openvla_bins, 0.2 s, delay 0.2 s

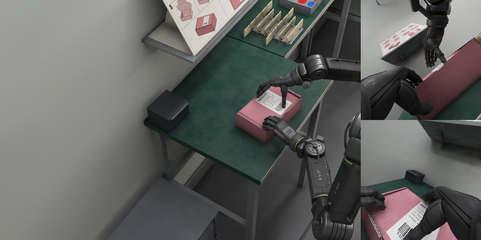R 333 -72 1803, -28 82 49, -91 -39 14, 81, tips 13 -11 103, 18 89 104, 3 90 105, -11 90 102, -23 87 86. L 334 29 1764, -39 3 92, 51 84 19, 48, tips 13 -11 104, 18 -71 105, 3 -73 105, -10 -70 102, -23 -70 92. Base. Camera 2234, -8 -65 -76

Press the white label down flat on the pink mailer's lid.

129 128 128 128 128 128 255 128 128 128 128 128 128 128 128 128 128 128 128 128 128 128 128 128 128 128 128 128 103 128 128 128 128 129 128 129 129 128 128 128 128 128 128 128 128 128 128
